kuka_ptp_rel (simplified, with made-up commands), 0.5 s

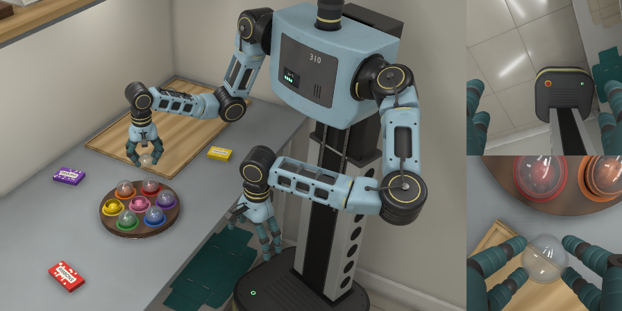R joints 7 10 14 106 9 -115 16, 412 -351 80, -1 0 -100, 89 -46 -1, 32, tips 18 -24 131, 19 25 131, -19 25 131, -19 -24 131. L joints 56 45 -72 113 -114 93 -26, 411 151 135, 0 0 -100, 0 -100 0, 112, tips 19 66 131, 19 -66 131, -19 -66 131, -19 66 131. Torso joints 775. Base. Camera 1042 808 1051, -52 -61 -59, -77 64 2

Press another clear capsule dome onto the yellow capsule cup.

R: PTP_REL {A1 20.82, A2 -3.87, A3 -8.12, A4 -27.76, A5 -4.31, A6 8.22, A7 5.06}
R: GRIP(17.6)
L: PTP_REL {A1 -0.02, A2 0.06, A3 0.01, A4 0.14, A5 -0.02, A6 0.01, A7 0.08}
